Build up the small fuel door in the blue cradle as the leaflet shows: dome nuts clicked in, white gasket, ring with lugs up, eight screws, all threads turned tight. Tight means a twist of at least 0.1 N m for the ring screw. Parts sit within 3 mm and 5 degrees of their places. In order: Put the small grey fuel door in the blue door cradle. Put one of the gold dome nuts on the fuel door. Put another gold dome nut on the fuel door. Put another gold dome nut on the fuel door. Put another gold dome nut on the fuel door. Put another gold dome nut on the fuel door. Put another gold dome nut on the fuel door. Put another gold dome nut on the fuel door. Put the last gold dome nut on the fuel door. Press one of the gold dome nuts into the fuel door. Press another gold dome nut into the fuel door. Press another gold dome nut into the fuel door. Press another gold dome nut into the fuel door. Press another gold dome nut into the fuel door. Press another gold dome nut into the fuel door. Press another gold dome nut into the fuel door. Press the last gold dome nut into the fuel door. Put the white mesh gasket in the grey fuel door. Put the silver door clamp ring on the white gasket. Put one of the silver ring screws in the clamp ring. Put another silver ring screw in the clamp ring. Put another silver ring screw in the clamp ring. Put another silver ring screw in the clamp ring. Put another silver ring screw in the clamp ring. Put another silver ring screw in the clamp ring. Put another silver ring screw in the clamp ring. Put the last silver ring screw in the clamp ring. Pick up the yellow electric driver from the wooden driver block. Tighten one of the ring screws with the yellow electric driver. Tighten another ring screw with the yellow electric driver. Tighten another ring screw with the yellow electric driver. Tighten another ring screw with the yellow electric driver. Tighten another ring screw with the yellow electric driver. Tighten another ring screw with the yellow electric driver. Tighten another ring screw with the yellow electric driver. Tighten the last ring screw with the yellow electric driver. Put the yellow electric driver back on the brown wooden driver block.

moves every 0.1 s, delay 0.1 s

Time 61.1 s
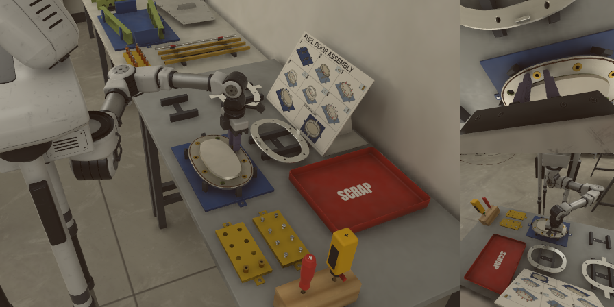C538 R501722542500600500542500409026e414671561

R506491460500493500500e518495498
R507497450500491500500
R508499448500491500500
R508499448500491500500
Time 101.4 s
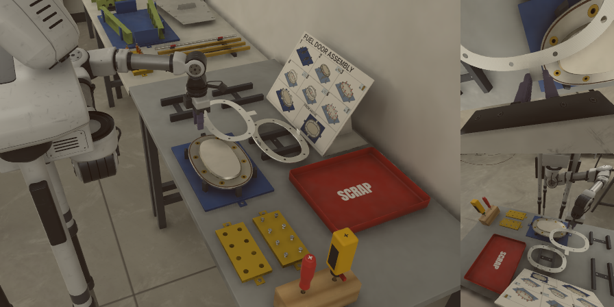C538 R470716555500600501541501409023e380655553

R494500448499501500500
R494500448
R494500447
R494500448
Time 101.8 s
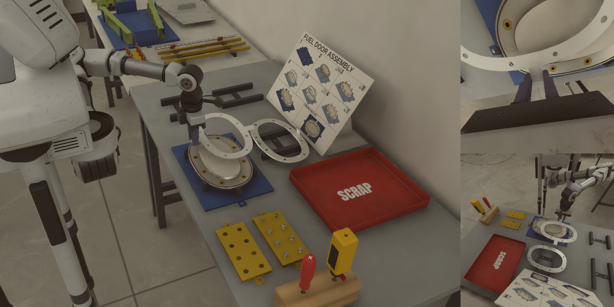C538 R468716532500600500540500408023e380652551

R495503455
R496506464
R498511478
R500513491
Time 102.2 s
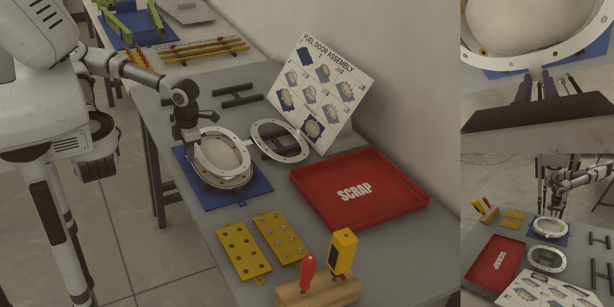C538 R466718517500600500540500408023e384649552

R500509498
hold
R500500500
hold
hold
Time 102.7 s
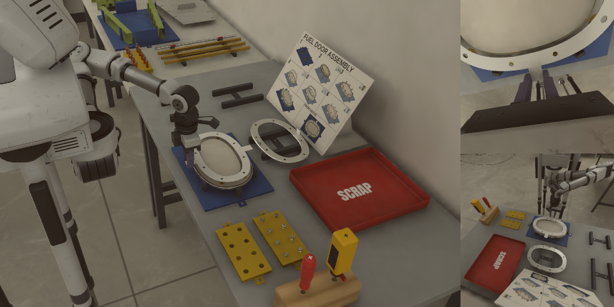C538 R466721516500600500540500408023e384650552

hold
R500503500
R500506501
R500507501
R500506500
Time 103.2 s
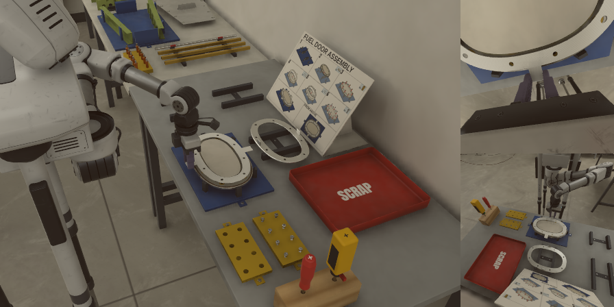C538 R466723517500600500540500408023e385651553

R500506499
R500505500
hold
R500501500
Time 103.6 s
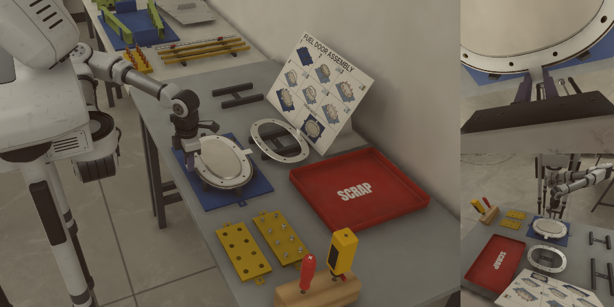C538 R466724516500600500540500408023e385652553

hold
hold
R500500500500500501510
hold
R500500500500500500500
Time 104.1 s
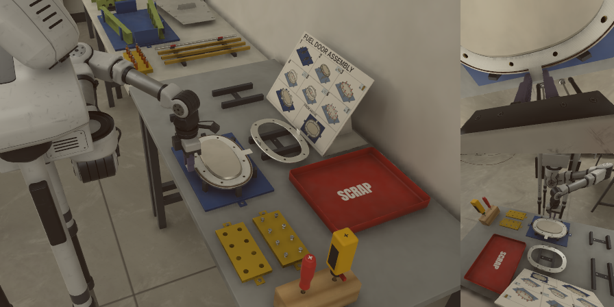C538 R466725516499600500540500408024e385652553

hold
hold
hold
R500491500
R501481501500501500487
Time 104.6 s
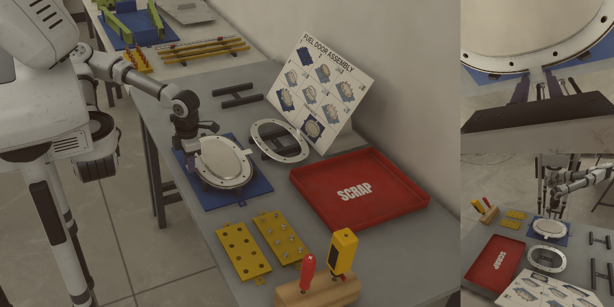C538 R466724516500600500540500408033e385651553

R505473504500503500500
R509472507500506500500
R515481510500512500500
R519492513500516500500
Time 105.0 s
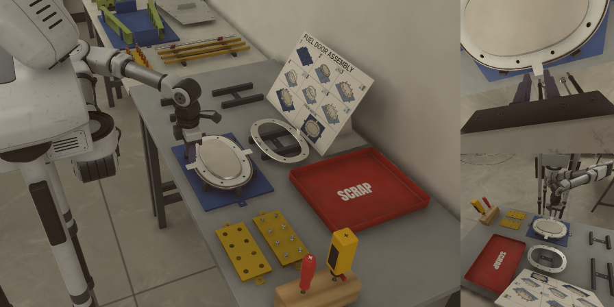C538 R469713519500600500534500406020e386649552

R521498515500518501500
R522499516500518500500
R522500516500518500500
R522501516500518500500
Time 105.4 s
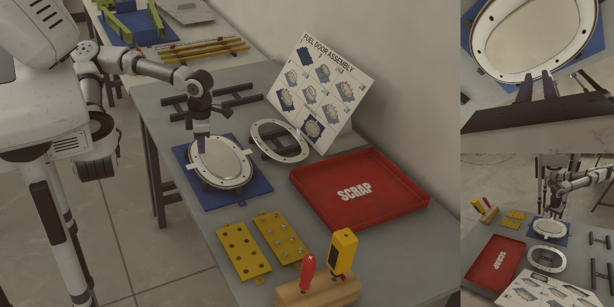C538 R478712525499600500508500400020e394652555

R523500516500518500500
R523500516500517499500
R522500516500517499500
R522500516501518500500
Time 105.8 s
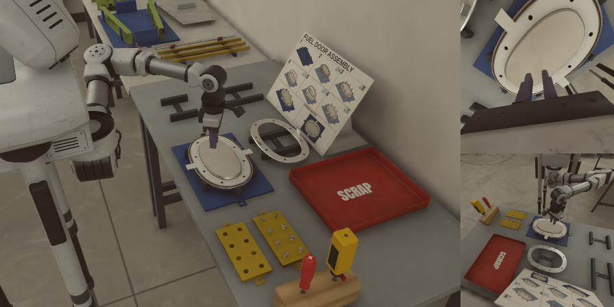C538 R487712532500600499482499402020e402656558

R522500516501518500500
R523500516500518500500
R522500516500518499500
R522500516500518499500
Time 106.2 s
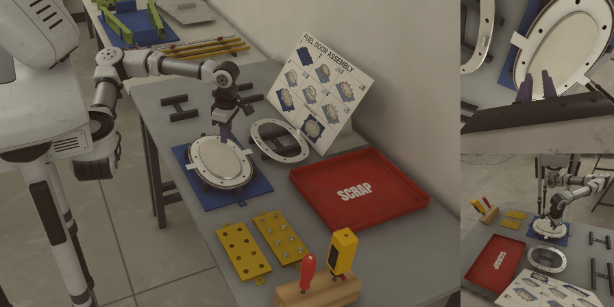C538 R497712539499600500456499410020e411658559

R522500516500518500500
R523500516500518500500
R523500516500518500500
R522500516501518500500
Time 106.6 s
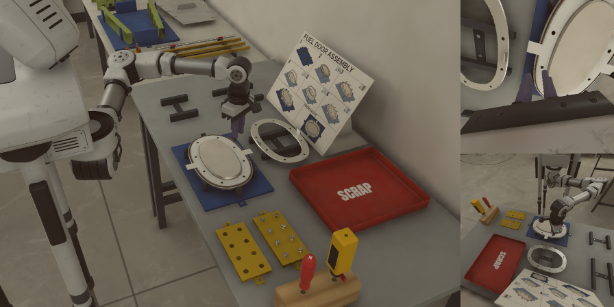C538 R506712546500600499434499425020e419661559

R522500516501518499500
R522500516500517499500
R519501514500517500500
R516503511500516500500
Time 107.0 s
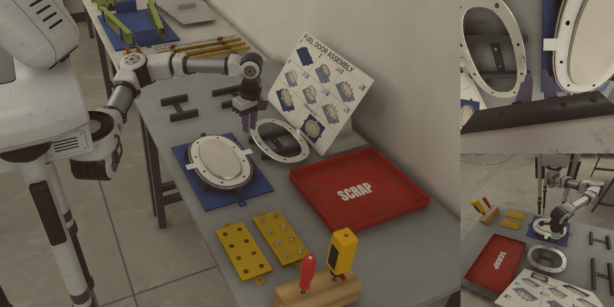C538 R516712553500600500417500445020e428663558

R512508509500511500500
R509511506
R505508503
hold
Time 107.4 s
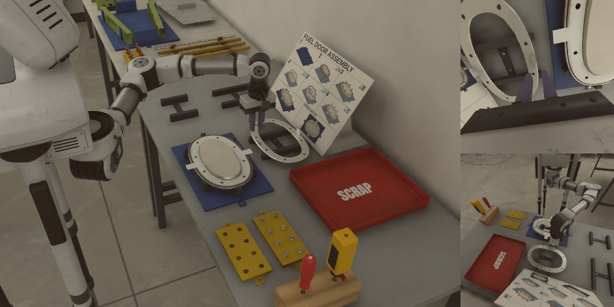C538 R520716557499600499410499456020e432665558

hold
hold
R502500496500501499500
R504500492500502500500
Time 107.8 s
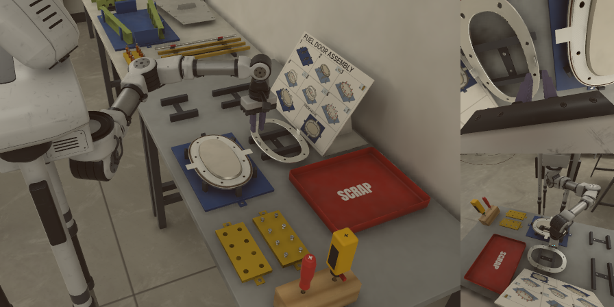C538 R521716556500600500410500457020e431665558

R505500490500502500500
R505500491
R503500495500501500500
R501500498
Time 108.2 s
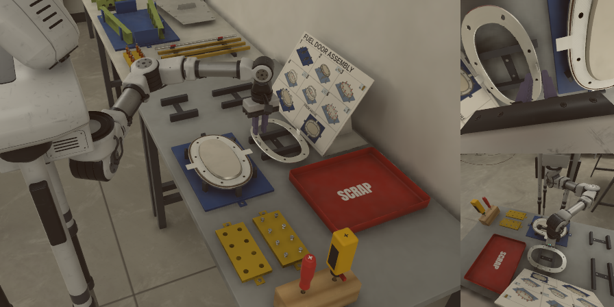C538 R523716553500600500409500459020e434665557

hold
hold
R500508500
R500516500
R500520500
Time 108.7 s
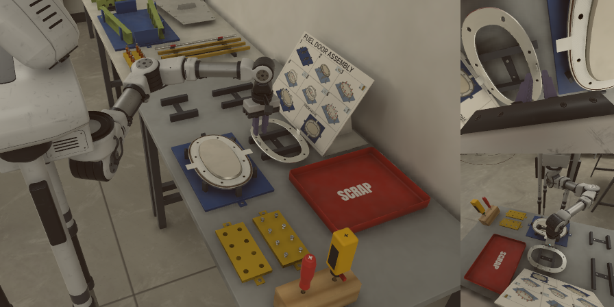C538 R523718553500600500409500459020e433667557

R500519500
R500516500
R500513500
R500508500
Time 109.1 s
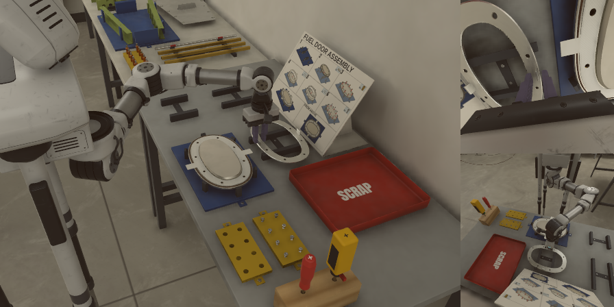C538 R523726553500600500409500459020e433670558

hold
hold
R500500500500500500480
hold
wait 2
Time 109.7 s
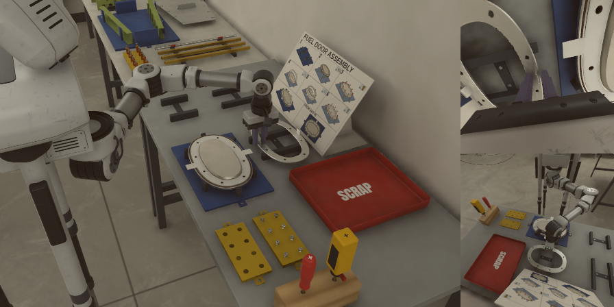C538 R523727553500600500409500459020e433670558

hold
hold
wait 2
R500494500
R500487500
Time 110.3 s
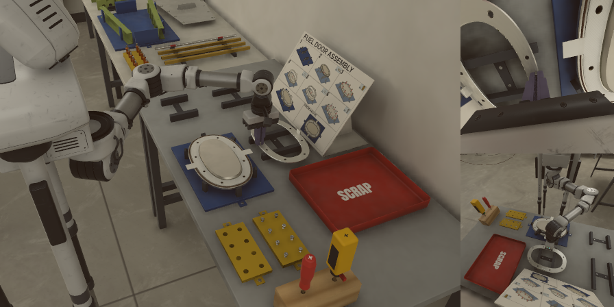C538 R523727553500600500409499459003e433670558

R500477500
R498471499
R490472494501500499500e491490501
R479478487e481491503
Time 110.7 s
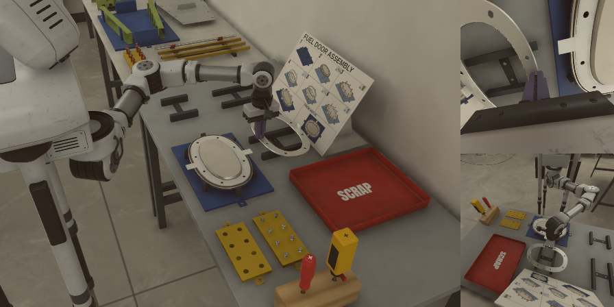C538 R522717552499600500409499459003e432665558

R468488479e471494505
R459495474
R455499471
R454500471
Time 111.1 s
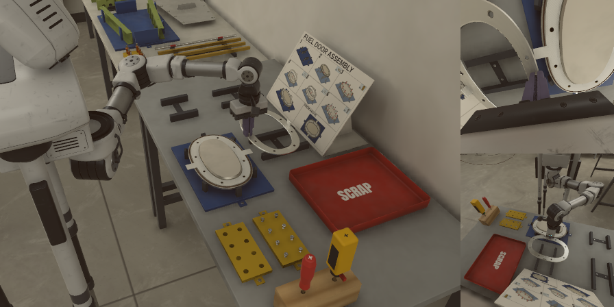C538 R508713543500600501409500459003e418663560

R454500471
R454500471
R454500470
R455501471499501500500
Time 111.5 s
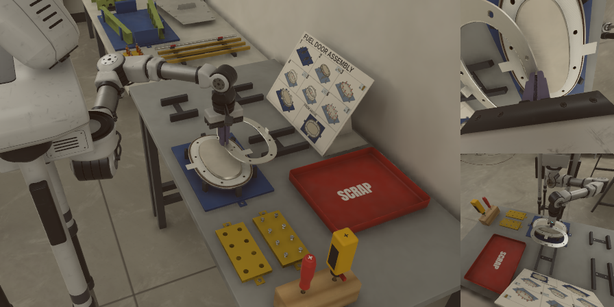C538 R488713530500600500409500459003e402663559

R460503474
R468505479
R481510487
R492514494
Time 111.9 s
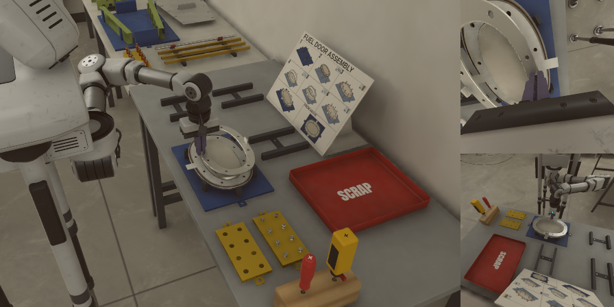C538 R473715520500600500408500460003e391664558

R498510499
R500503500
hold
hold
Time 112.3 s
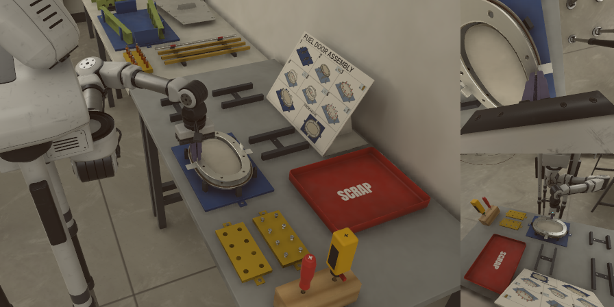C538 R472718519500600499408499460003e391665558

R501503500501500499500
R501506500501500498500
R501507500
R500506500
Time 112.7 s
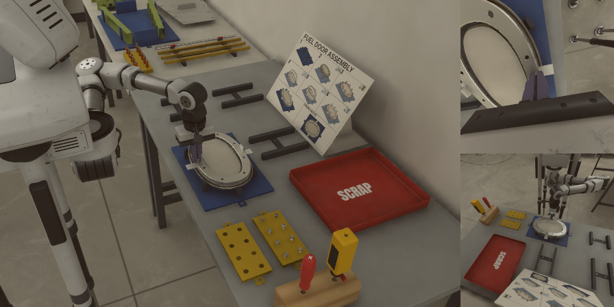C538 R472720519501600500408501460003e391666558

R500506500
R500505501
hold
hold
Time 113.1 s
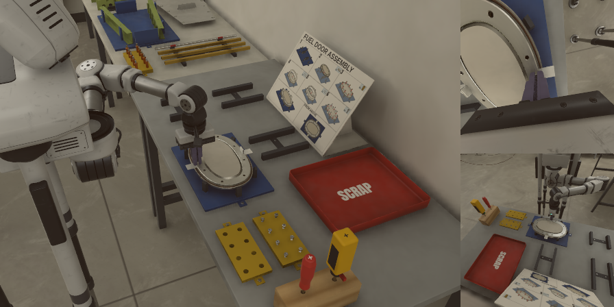C538 R472722519501600500408501460003e391667558

hold
R500501500500500500511
hold
hold
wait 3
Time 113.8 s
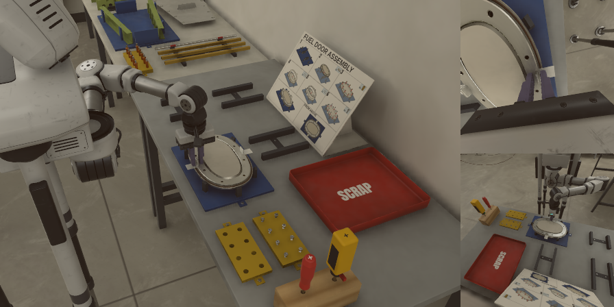C538 R472723519501600500408501460014e391668558

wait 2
R500491499
R503483497500500500508
R513483486
R525488473
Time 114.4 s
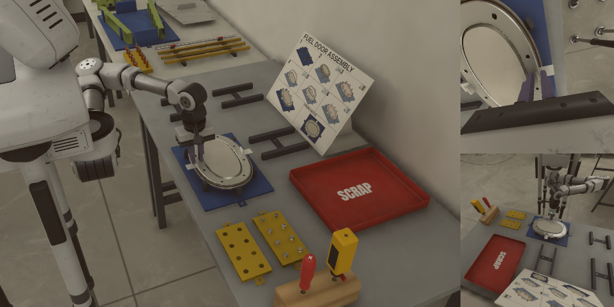C538 R473718518501600500409501460014e394664559

R533494466
R535498464
R534500462
R535500462
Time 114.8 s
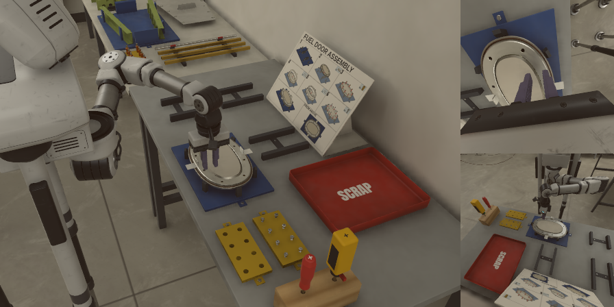C538 R487716504501600500409501460022e419659558

R535500463
R535500463
R535500462
R535499462500500500500
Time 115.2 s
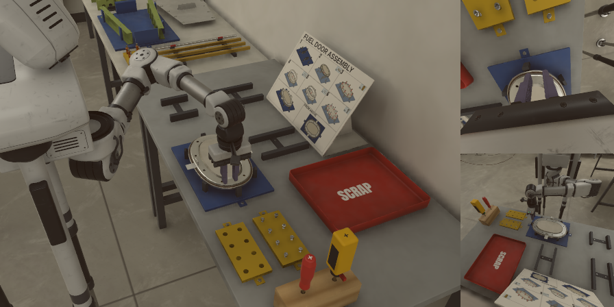C538 R502716488501600500409501460022e443655552

R534500463
R533501464
R530506468499500500500
R524512474
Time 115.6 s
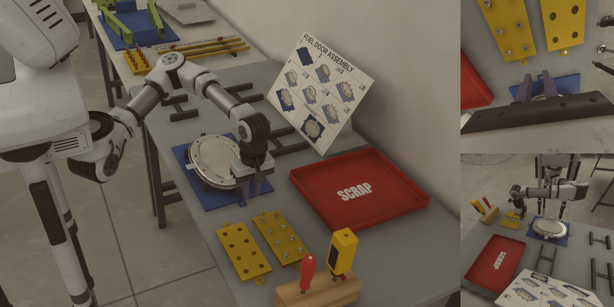C538 R517716472500600501409500460022e463655541

R514518485
R506518495
R501511500
hold
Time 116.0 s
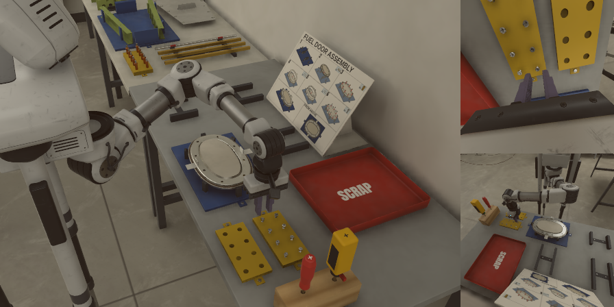C538 R522723467500600500409500459022e468658538

hold
R500500500
R500501500
R500508499
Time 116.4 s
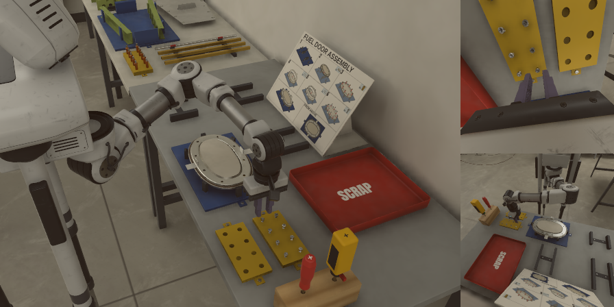C538 R522724467500600500409500460022e467658538

R500515499
R500516500
R500512500
R500506500e501507501
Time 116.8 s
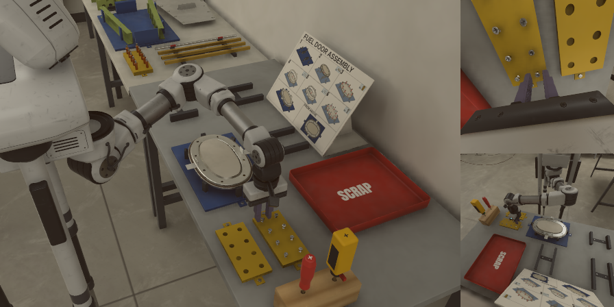C538 R522729467500600500409500460022e468661538

hold
hold
R500500500500500500485
hold
hold
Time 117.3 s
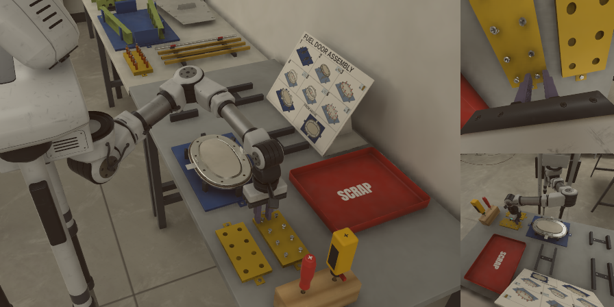C538 R522730467500600500409500460022e468662538

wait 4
R500500500500500500496
hold
hold
R500490500
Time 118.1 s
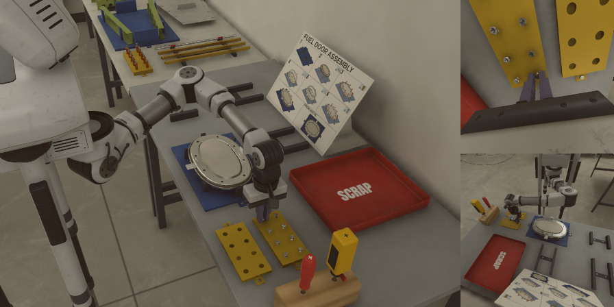C538 R522730467500600500409500460010e468662538

R499478500
R497464503
R494457508
R484467521
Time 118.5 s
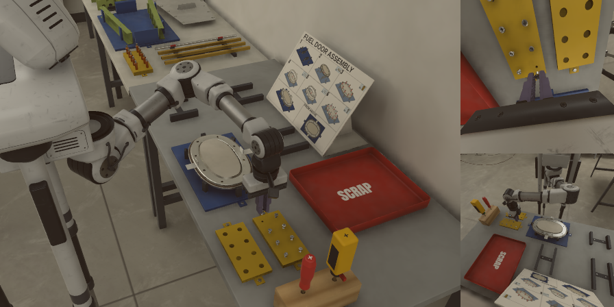C538 R521716468500600500409500460010e465655539

R473483534
R466495541
R465499542
R466501543
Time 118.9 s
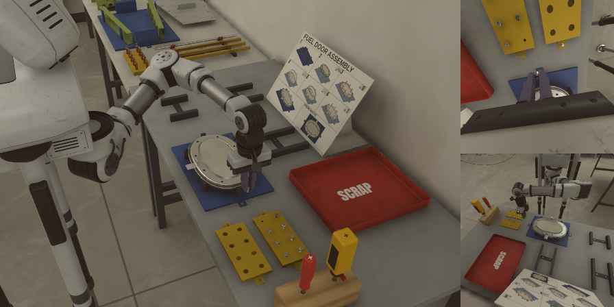C538 R507712484500600500409500460010e446654550

R466500543
R466500543
R466500542
R466501542
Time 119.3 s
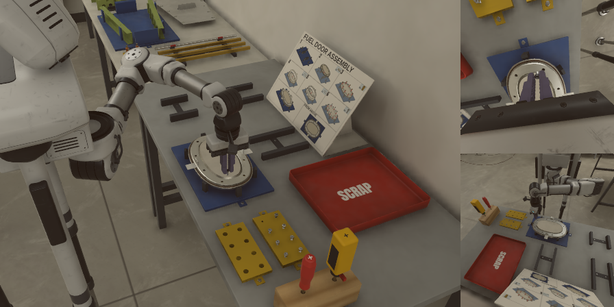C538 R493712502500600499409500460010e422658558

R466501542501500500500
R465500542
R466500542
R469503538
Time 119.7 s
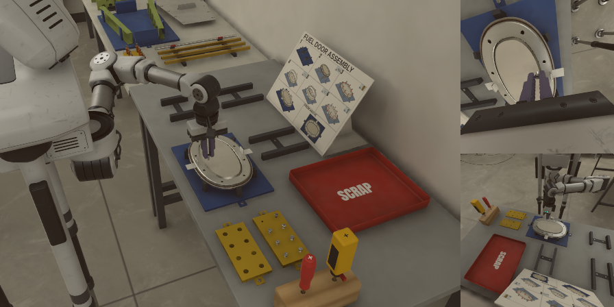C538 R478712520501600500408501460010e397663559

R475506532
R484512520
R494516508
R499511501
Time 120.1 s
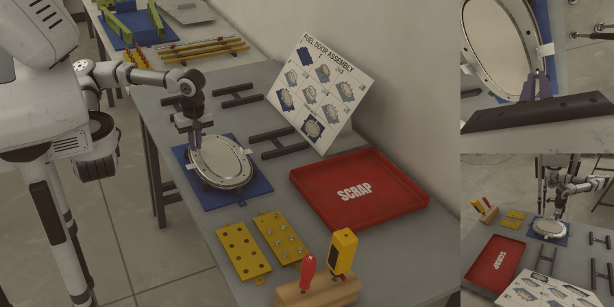C538 R470717529501600500408500460010e385668557

hold
R500500500
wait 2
R500502500
R500504500
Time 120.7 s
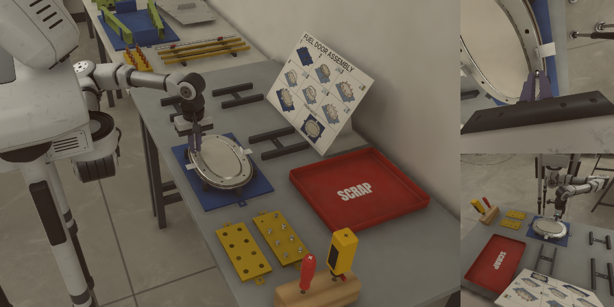C538 R470718529500600500408500460010e385668557

R500506500
R500506500
R500506500
R500505500
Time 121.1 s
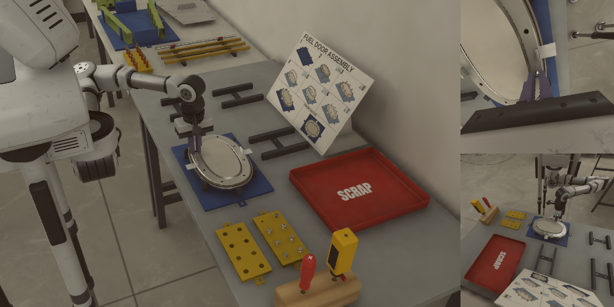C538 R470720529500600500408500460010e385669557

R500505500
R500505500
hold
R500501500
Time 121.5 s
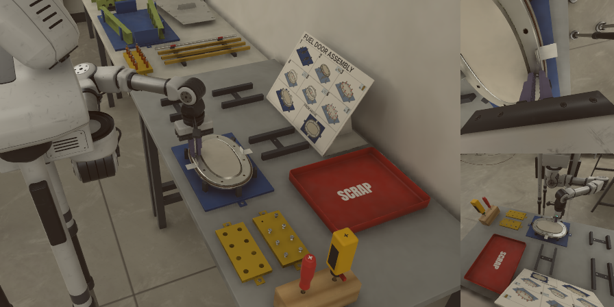C538 R470722529501600500408501460010e385670557

hold
hold
R500501500500500500510
R500501500500500500506
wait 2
R501501500
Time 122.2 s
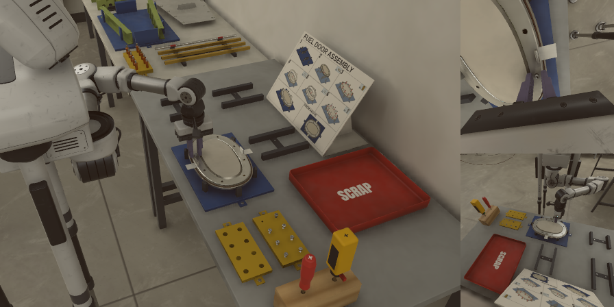C538 R470722529501600500408501460016e385670557

hold
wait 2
R501492499
R504484497500500501506
R515483486
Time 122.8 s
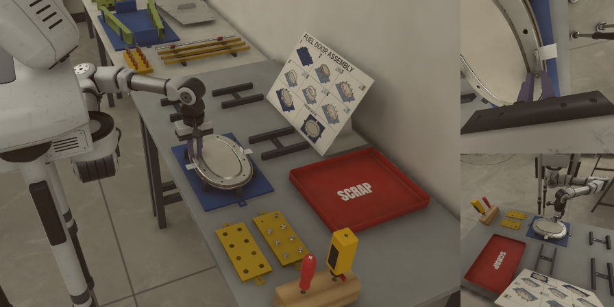C538 R471720529500600500409501460016e386668557

R527489474500500500500
R534495467
R537498465
R537500464
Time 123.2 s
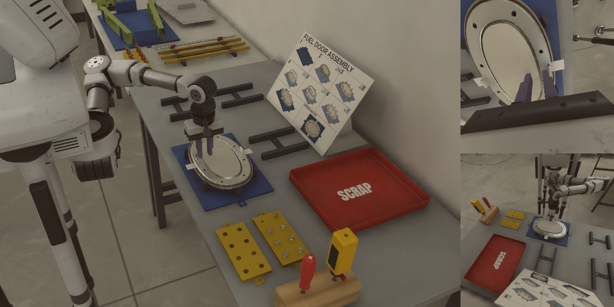C538 R482716518500600500409500460022e406663560

R537500464
R537500464
R537500464
R537500464e553499487
